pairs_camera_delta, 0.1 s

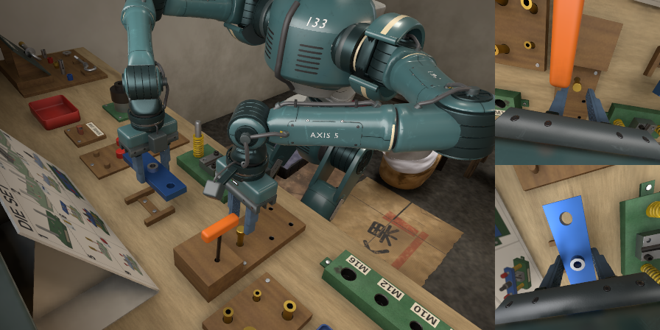R -207 14 779, -7 80 60, 73 -37 58, 50. L -11 103 666, -7 79 61, -65 -50 57, 34. Base. Camera 573, 7 -79 -61

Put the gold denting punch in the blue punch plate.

R: position x=+34 y=-48 z=+9 rotation rx=+0.3 ry=+0.1 rz=-0.1 grip=-10 | L: position x=+0 y=+0 z=+0 | base forward=+0 left=+0 turn_left=+0.0
